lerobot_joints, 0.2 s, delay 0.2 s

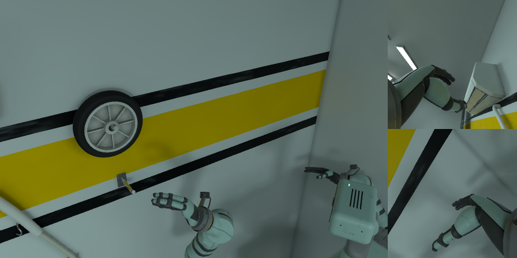R joints 3 46 37 124 -112 69 -111, 406 -356 1386, 42 90 9, 89 -39 -25, 81, tips 13 -10 103, 18 89 104, 3 90 105. L joints 70 29 27 131 -23 -74 41, 271 470 1711, 60 78 19, 57 -24 -79, 52, tips 13 -9 105, 18 -72 106, 4 -73 105. Torso joints 442. Camera -312 751 2251, 73 -49 -47, -55 -83 0
{"right_j1.pos": 3.2, "right_j2.pos": 46.4, "right_j3.pos": 36.7, "right_j4.pos": 124.0, "right_j5.pos": -111.8, "right_j6.pos": 69.0, "right_j7.pos": -110.5, "right_grip.pos": 100, "right_thumb_x.pos": 12.6, "right_thumb_y.pos": -10.3, "right_thumb_z.pos": 103.3, "right_index_x.pos": 17.8, "right_index_y.pos": 89.0, "right_index_z.pos": 104.3, "right_middle_x.pos": 3.4, "right_middle_y.pos": 89.6, "right_middle_z.pos": 105.3, "left_j1.pos": 70.1, "left_j2.pos": 28.7, "left_j3.pos": 26.9, "left_j4.pos": 131.3, "left_j5.pos": -23.4, "left_j6.pos": -74.4, "left_j7.pos": 41.1, "left_grip.pos": 64, "left_thumb_x.pos": 12.9, "left_thumb_y.pos": -8.6, "left_thumb_z.pos": 104.7, "left_index_x.pos": 17.7, "left_index_y.pos": -72.3, "left_index_z.pos": 105.6, "left_middle_x.pos": 3.5, "left_middle_y.pos": -73.5, "left_middle_z.pos": 105.3, "t1.pos": 442.3}

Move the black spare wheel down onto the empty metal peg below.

{"right_j1.pos": 3.2, "right_j2.pos": 46.4, "right_j3.pos": 36.8, "right_j4.pos": 124.1, "right_j5.pos": -111.7, "right_j6.pos": 69.0, "right_j7.pos": -110.5, "right_grip.pos": 100, "right_thumb_x.pos": 12.6, "right_thumb_y.pos": -10.3, "right_thumb_z.pos": 103.3, "right_index_x.pos": 17.8, "right_index_y.pos": 89.0, "right_index_z.pos": 104.3, "right_middle_x.pos": 3.4, "right_middle_y.pos": 89.6, "right_middle_z.pos": 105.3, "left_j1.pos": 52.5, "left_j2.pos": 39.7, "left_j3.pos": 19.4, "left_j4.pos": 123.5, "left_j5.pos": -27.6, "left_j6.pos": -53.0, "left_j7.pos": 39.8, "left_grip.pos": 69, "left_thumb_x.pos": 12.9, "left_thumb_y.pos": -5.7, "left_thumb_z.pos": 104.7, "left_index_x.pos": 17.7, "left_index_y.pos": -73.3, "left_index_z.pos": 105.6, "left_middle_x.pos": 3.5, "left_middle_y.pos": -73.9, "left_middle_z.pos": 105.3, "t1.pos": 442.2}
